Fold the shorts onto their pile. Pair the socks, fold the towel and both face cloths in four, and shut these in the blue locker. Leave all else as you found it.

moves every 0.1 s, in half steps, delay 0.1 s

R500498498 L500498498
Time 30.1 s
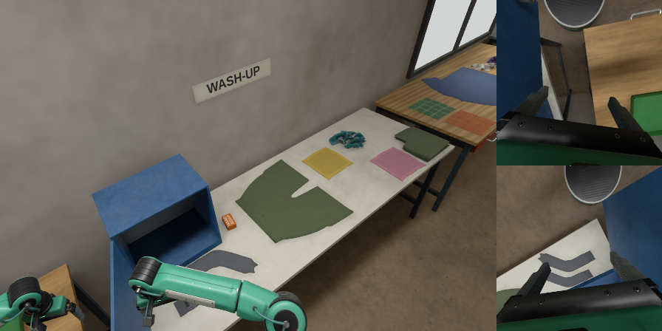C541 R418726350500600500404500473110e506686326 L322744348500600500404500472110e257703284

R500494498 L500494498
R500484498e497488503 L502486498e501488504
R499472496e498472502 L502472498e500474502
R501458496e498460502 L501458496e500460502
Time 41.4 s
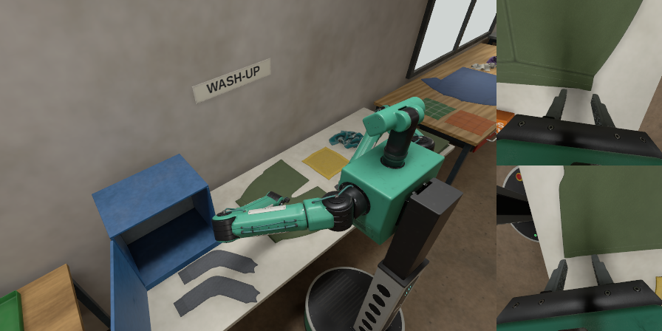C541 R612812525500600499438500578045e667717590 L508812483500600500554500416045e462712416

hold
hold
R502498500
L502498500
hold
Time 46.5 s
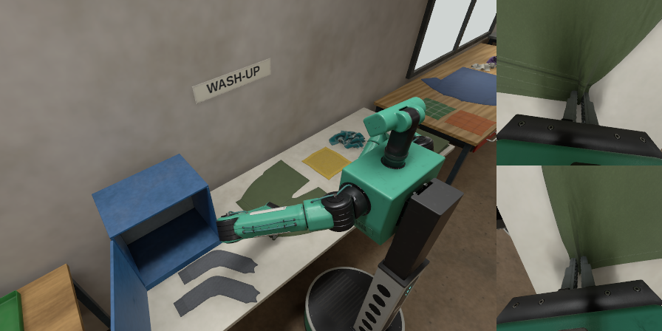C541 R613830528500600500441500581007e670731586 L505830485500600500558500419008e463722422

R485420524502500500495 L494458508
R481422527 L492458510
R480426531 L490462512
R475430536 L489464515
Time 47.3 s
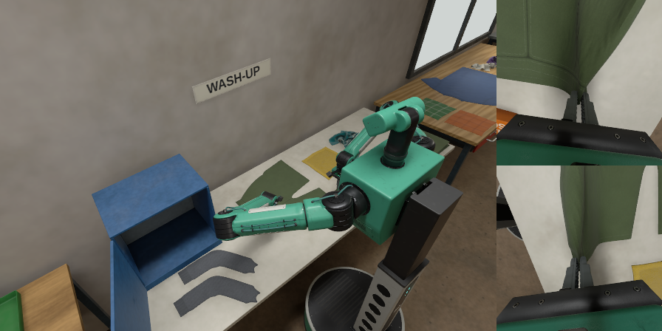C541 R603799542500600500441500581004e673709590 L501815491500600500558500419008e462714421

R462446552e498464502 L482472522
R461452554e492468502 L483472524
R459456556e488470501 L483474526e498490511
R458460559e484474502 L481476527e500488518
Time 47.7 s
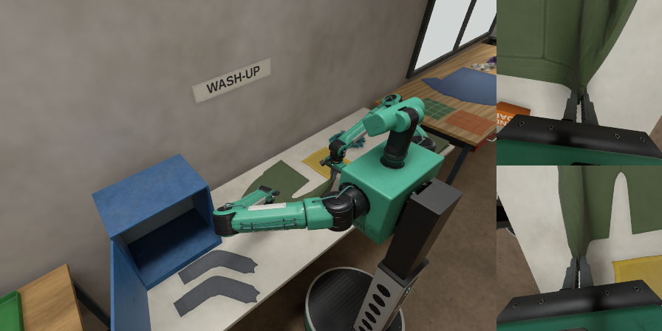C541 R595788553500600500441500581004e673700591 L497809496500600500558500419008e461711422

R458464559 L479480527e500490518
R456466561 L480478529
R460474558 L483484526
R473482537 L489488517
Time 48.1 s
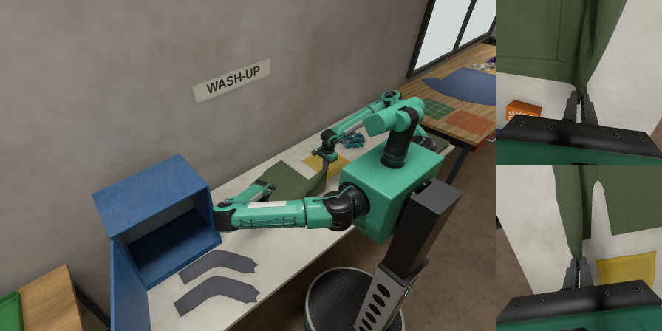C541 R586781566500600499441501581004e670696591 L493805502500600500559500419008e461709425

R491492514
hold
R503498497 L502496498
hold
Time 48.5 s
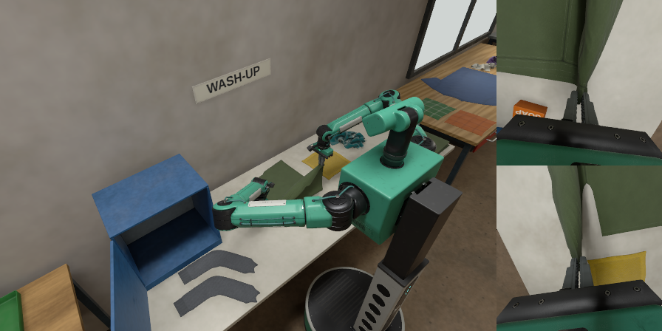C541 R582779571500600500441500581004e668695591 L491804504500600500558500419008e461708426

hold
L500500498
hold
hold
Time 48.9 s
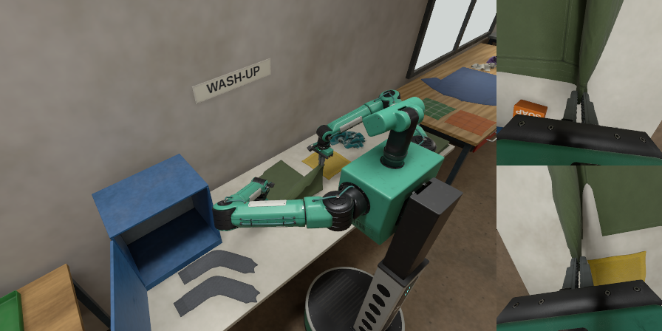C541 R582779571500600500441500581004e668695591 L491804505500600500558500419008e461708426

hold
hold
hold
hold
hold
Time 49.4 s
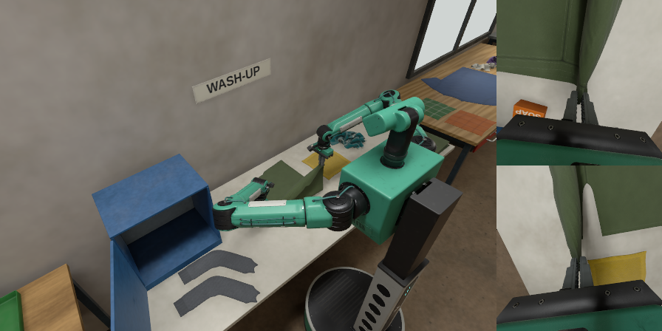C541 R582779571500600500441500581004e668695591 L491804504500600500558500419008e461708426

hold
hold
R502498498
R501498496 L501498496 B501499500
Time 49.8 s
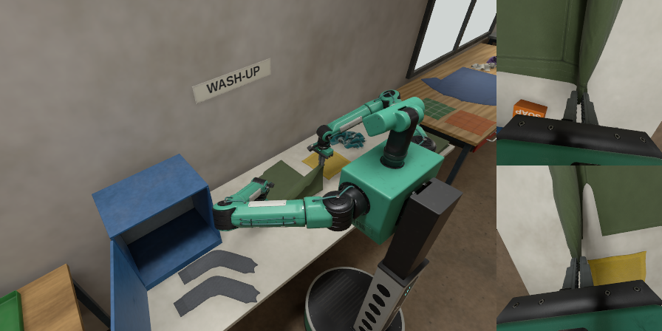C541 R582779571500600500441500581004e668695591 L491804504500600500558500419008e461708426

R502498491 L501498494 B503498500
R504498489 L502498489 B504498500
R504500489 L503498487 B505497500
R503498485 L502498483 B506496500
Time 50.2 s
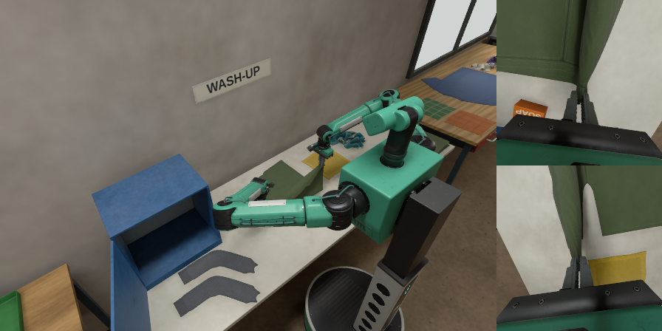C541 R582779570500600500441500581004e667695592 L491804504500600500558500419008e461708426

R503498479 L501498479 B508495500
R503498479 L503498477 B509495500
R503500477 L503498475 B510494500
R502498473 L503498475 B511493500
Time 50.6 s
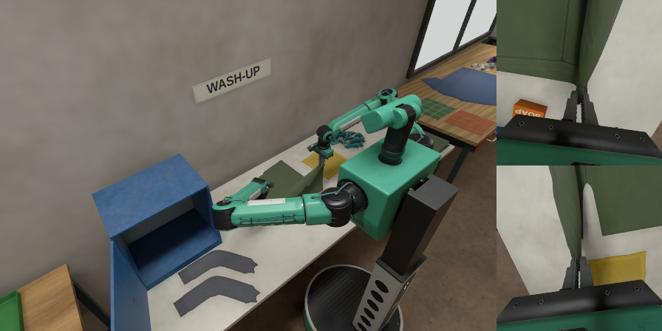C541 R582779570500600500441500581004e666695596 L491804504500600500558500419008e461708426

R504498470 L504498470 B512493500
R506498470 L505498468 B512493500
R505498468e488494501 L505498466 B513492499
R504498464 L505498466 B514491499
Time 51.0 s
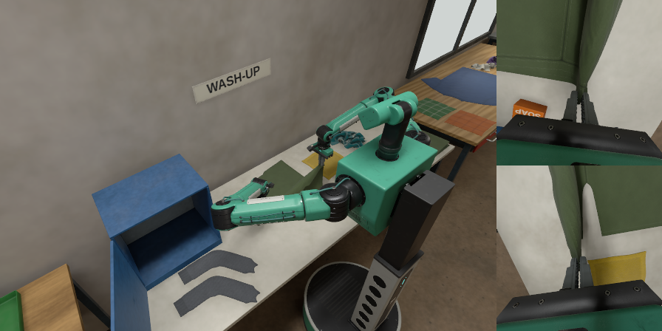C541 R582779570500600500441500581004e664696601 L491804504500600500558500419008e460708426

R505498466 L505498466 B515491500
R507500466 L504500464498498500500 B514491500
R504498464 L502498463 B515491500
R506498462500498500500 L504498462 B515491500
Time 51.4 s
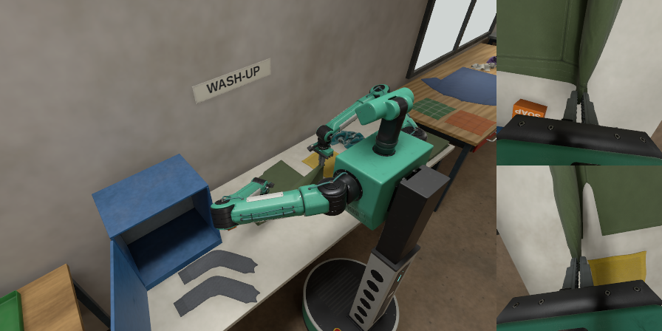C541 R582779570500600500442500581004e661695608 L491804504500600500559500419008e460708427

R506498464 L504498462 B515491500
R504500464 L504500464 B514491500
R504498464 L504498464 B514491500
R505498466 L505498466 B514491500
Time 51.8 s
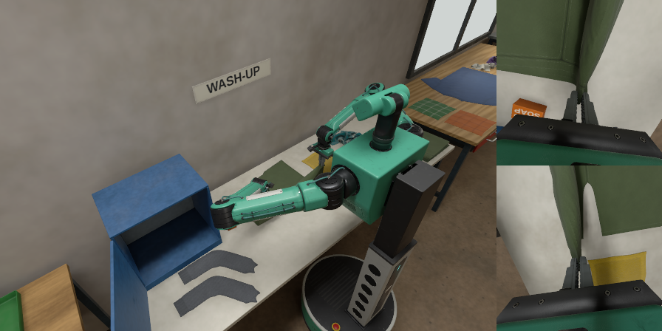C541 R582779570500600500441500581004e658696616 L491804504500600500559500419008e460707427

R505498468 L505498466 B514492500
R506500470 L504498470 B513493500
R506500472 L504498470 B512493499
R504498472 L504498472 B511493499
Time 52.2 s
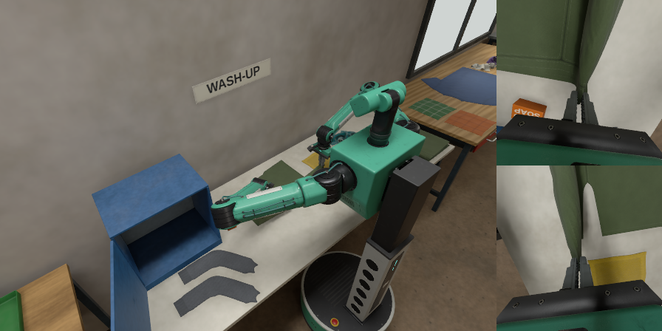C541 R582779570500600500441500581004e653697622 L491804504500600500559500419008e461707427

R505498476 L504496474 B510494500
R505498478 L503498479 B509494500
R503498479 L501498479 B508495500
R504498483e485496497 L502498483 B507496500
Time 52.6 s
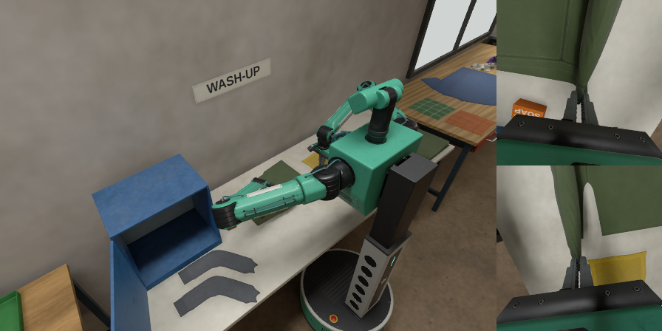C541 R582779570500600500441500581004e650697627 L491804504500600500559500419008e462707427

R505498487 L503498487 B506497500
R504498489 L504498489 B504497500
R503498493 L504498491 B503498500
hold
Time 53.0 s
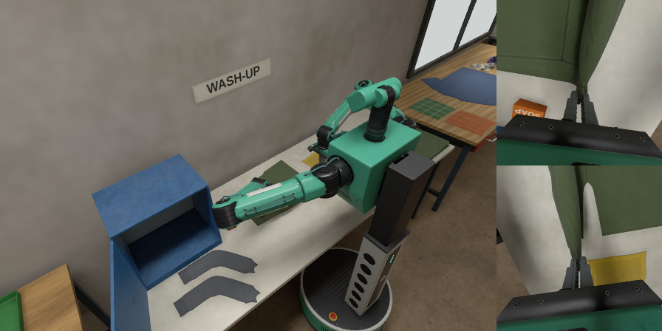C541 R582779570500600500441500581004e648697629 L491804504500600500559500419008e462707427

hold
hold
hold
hold
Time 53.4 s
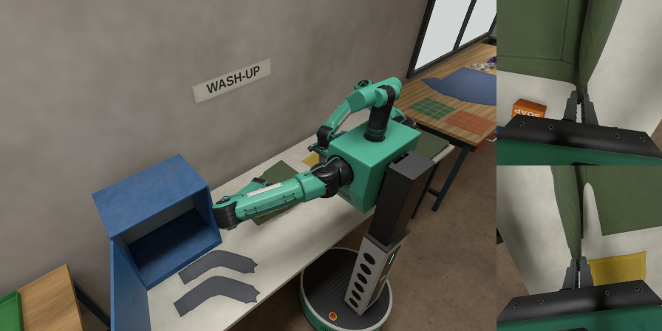C541 R582779570500600500441500581004e647697630 L491804504500600500559500419008e462707427

hold
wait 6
R489480517 L491488516
R477462534 L477480534
R468458548 L469478546
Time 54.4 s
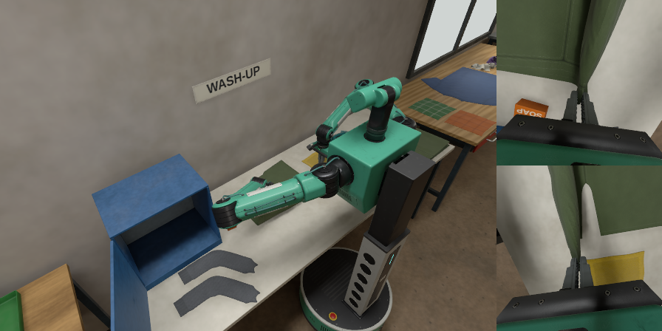C541 R580776572500600500441500581004e648696630 L490803506500600500559500419008e462706428

R465470553 L468482548
R464480557 L470488548
R463490555 L471494543
R465504553500500500500e492500500 L475500536498500498500
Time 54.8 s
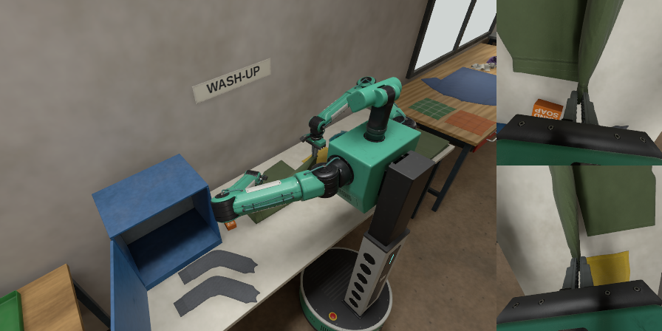C541 R572771584500600500441501581004e649692630 L482800516500600500559500419008e460706434

R468516548498500498500e483508498 L480504529495500497500
R469524546e484514500 L483508524495500497500e493500541
R469526544498500498500 L485510524495500497500
R469526544 L485508524495500497500
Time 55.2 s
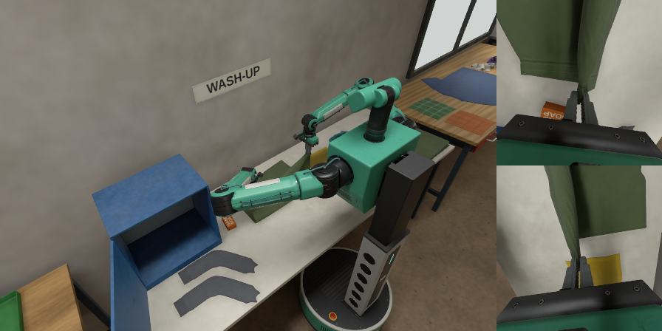C541 R565775594502600498441503581004e647694630 L478802522502600497559496419008e459706442

R471528543498500498500 L486510522493500497500
R472528541 L486510522493500497500
R470530542498500498500 L486512522495500497500
R472532541498500498500 L486514522495500495500
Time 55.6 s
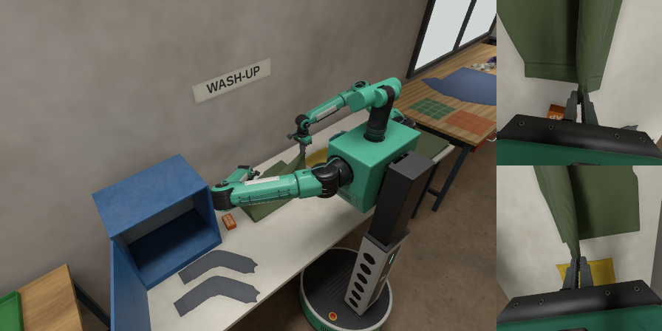C541 R558781603503600496441505581004e643698629 L474805527505600492559490420008e458707449

R472534539498500498500 L486514522495500495500
R474534539498500498500 L486514522495500497500
R474538539 L488516519495500497500
R476538538498500498500 L488516519493500497500
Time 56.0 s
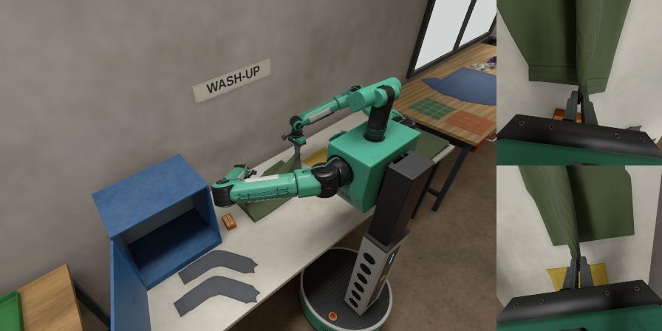C541 R552789611505600494441508581004e637703628 L471808531508599488558485420007e458709456

R477540536498500498500 L488518519493500495500
R477542534498500498500 L488518519495500497500
R477544534498500498500 L489520517495500497500
R478544532 L489520517495500497500
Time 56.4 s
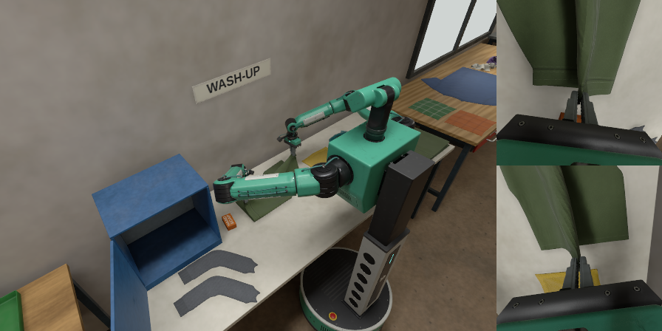C541 R547798619507599491441511580004e631709626 L468813536511598484558480421007e458712463

R478544532498500498500 L489520517495500495500
R480548529 L489520517493500495500
R480548529498500498500 L491522516493500497500
R481550527498500498500 L491522516495500497500
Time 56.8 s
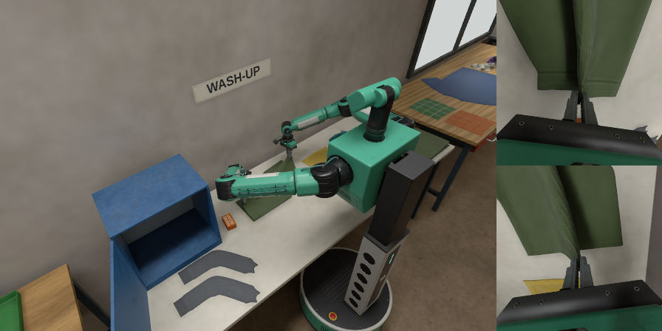C541 R542808626508599489442513580004e624717623 L465817539515597479557474422007e460716470

R483550526498500498500 L491522514495500497500
R483550524 L491522514495500497500
R485552524498500498500 L493524514493500497500
R485552524 L493524514493500495500e517522547
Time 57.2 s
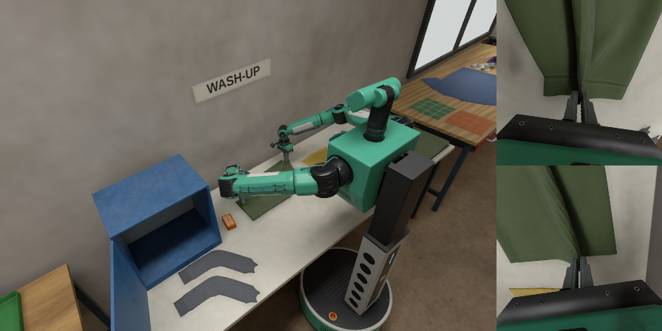C541 R538819631509599487442516580004e616725617 L463823542518595475556470423007e461720477

R486550522498500498500 L492522512
R492532512 L495514507498500498500
hold
hold
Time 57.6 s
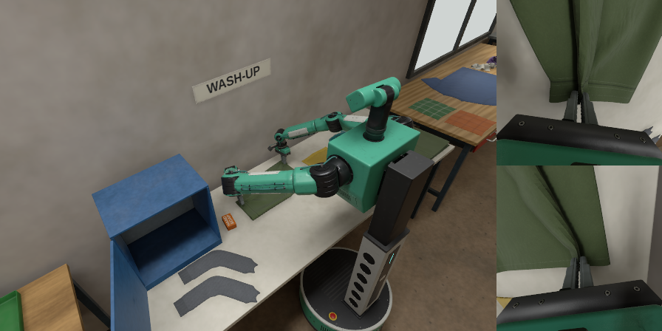C541 R535828635511598486442518580004e607733609 L461827544520594472556466424007e464723483

hold
hold
hold
R500496502500500500510 L498496502500500500504
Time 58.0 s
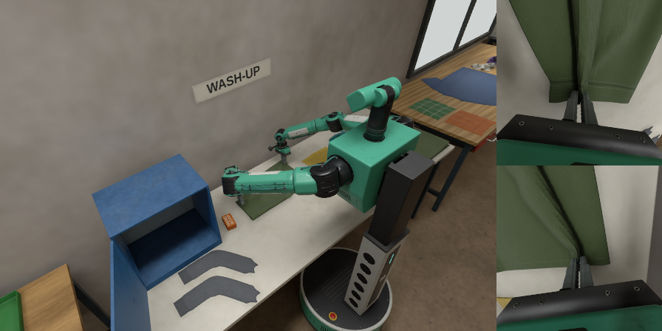C541 R535828635510598486442518580004e607733609 L462827544520594472556466424007e464723483

R497496507500500500518 L497494507500500500515
R497494507 L496494509
R497496507500500500512 L498494509500500500511
R497494507 L497494507
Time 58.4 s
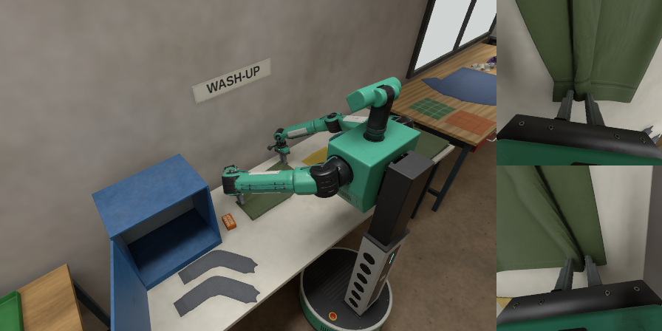C541 R534827636511598486442518580032e606733608 L460827546520594472556466424032e464723484

R497496507500500500511 L495492507500500500511
R497494507 L495492507
R499496506 L497494507
R500496502 L499496504
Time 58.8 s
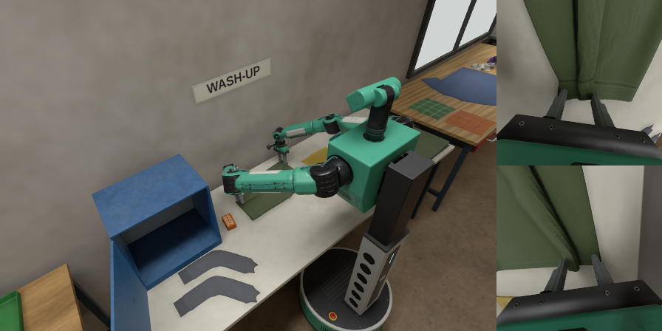C541 R533827638511598486442518580045e603734606 L459826548520594472555466424044e465723486

hold
hold
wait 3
R506496499 L506496499
hold
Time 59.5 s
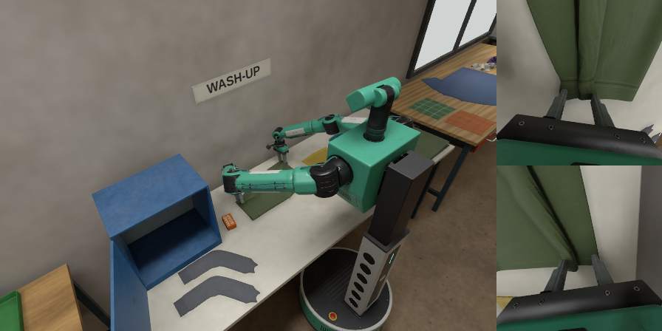C541 R533827638511598486442518580045e602734605 L459826548520594472556466424044e465724487

R506494499
hold
hold
R506496492508500506500 L505498497510500510500
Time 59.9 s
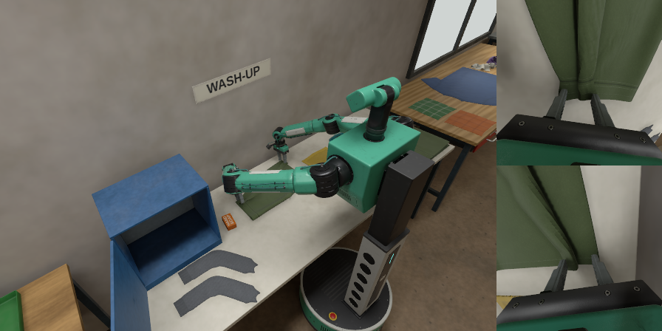C541 R533826639511598486442518580045e602733606 L459825548520594472555466424044e465723486

R510494488515500511500 L509498494522500518500
R513494487517500513500 L512498491527500521500
R509496484518500514500 L515498493527500521500
R505500487518500514500 L513502495527500519500
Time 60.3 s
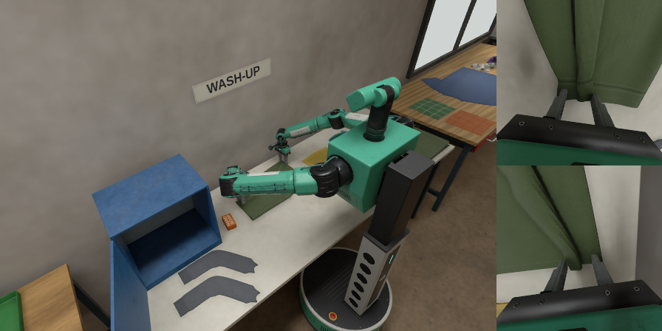C541 R534826636504600496441506581045e611730613 L461826547509599486558483421044e462720478

R503502487517500513500e520482516 L511506495529500518500
R503506487517500513500 L512508497529500520500
R502506491515500513500 L512506499527500519500
R493504506510500510500 L503502512519502512500
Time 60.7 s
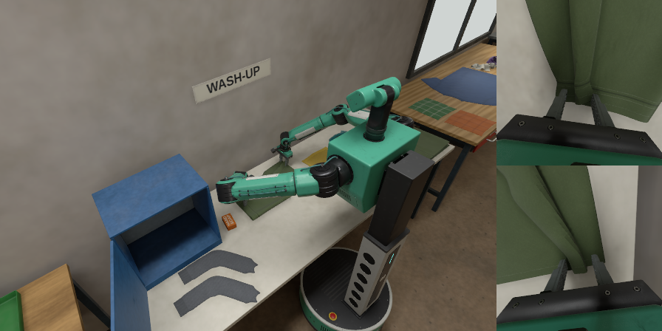C541 R534827634494599509441490580045e617726617 L463827546495600506559508420044e460718468

R484500520508500506500 L489498523510500508500
R478500530505500505500 L483496533505500505500
R476498532505500505500 L481498533505500505500e504502526
R478496530505500505500 L481496533505500505500e504500526
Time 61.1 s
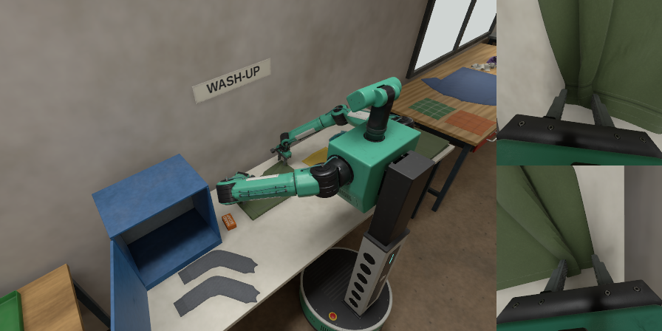C541 R530828638490599514442483579045e616726617 L460827551490599514558517420044e460719468

R478494528507500505500 L480494531505500505500e504502526
R478496530507500505500 L482494531507500505500
R478496532507500505500 L480496531507500505500
R478496530 L483498533505500505500
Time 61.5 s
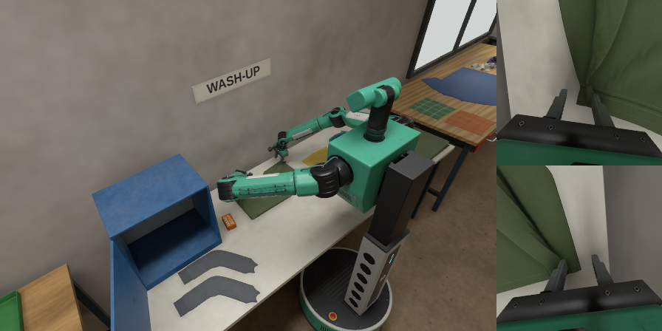C541 R525827645487597518442478579045e612728614 L456827558487597518558522421044e460719472

R479498525505500503500 L484496530505500503500
R489498517 L490496519
L497496507502500502500
hold
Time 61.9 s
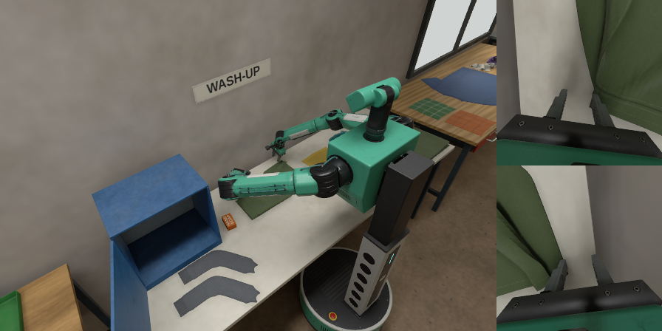C541 R521827650485597520443475578045e608730611 L452827563485597520557525422044e461720475

hold
hold
R503482495 L504484499499486496500
R504466491498500500500 L504470499500474492500
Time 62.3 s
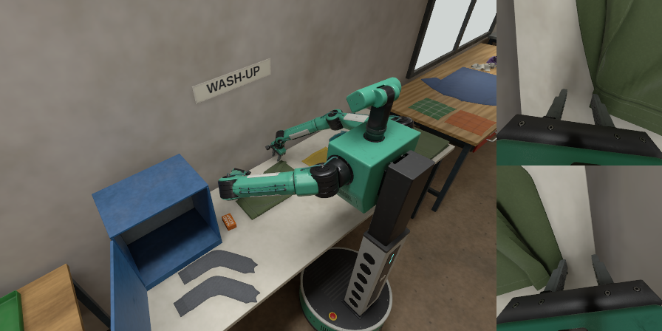C541 R521827649485597521443475578045e608730611 L453827563485597520558525422044e461720475

R507458486498500498500 L506460499500466490500
R508462480 L507460496500466490500
R505464476498500498500 L507460496500466490500
R504466474 L507460496498466490500
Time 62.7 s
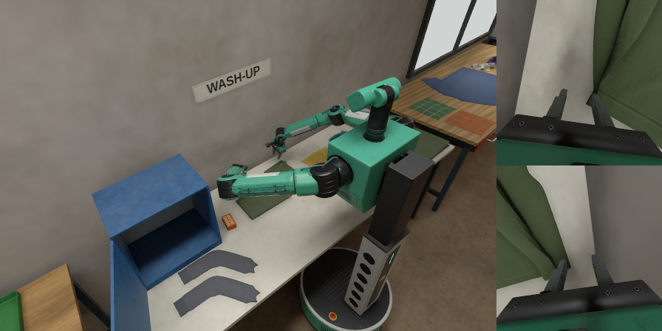C541 R522819646486597519442476578045e610725614 L453819563487598517576521438044e461718473

R502468471498500498500 L508460498498464492500
R503472467497500497500 L510460498498464492500
R502476465 L511464495498466492500e498484502
R502478463496500499500 L511462495498466492500e498484502
